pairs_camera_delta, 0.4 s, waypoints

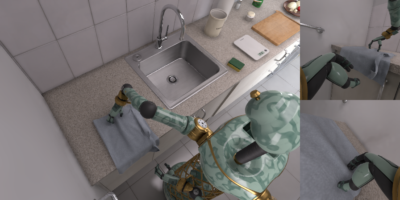R -184 102 1031, -6 53 85, -72 57 -40, 46, tips 14 9 105, 17 67 105, 3 68 105. L 62 336 956, -33 -45 83, 93 -2 36, 31, tips 13 -18 105, 18 -61 105, 3 -61 105. Camera 1867, 5 -52 -85

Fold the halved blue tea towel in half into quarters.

R: position x=-24 y=-14 z=+10 rotation rx=-0.1 ry=-0.2 rz=+0.7 grip=-2 thumb thumb_x=-2 thumb_y=+1 thumb_z=+0 index index_x=+0 index_y=+0 index_z=+0 middle middle_x=+0 middle_y=+0 middle_z=+0 | L: position x=+0 y=+0 z=+0 grip=-1 thumb thumb_x=+0 thumb_y=+0 thumb_z=+0 index index_x=+0 index_y=+0 index_z=+0 middle middle_x=+0 middle_y=+0 middle_z=+0
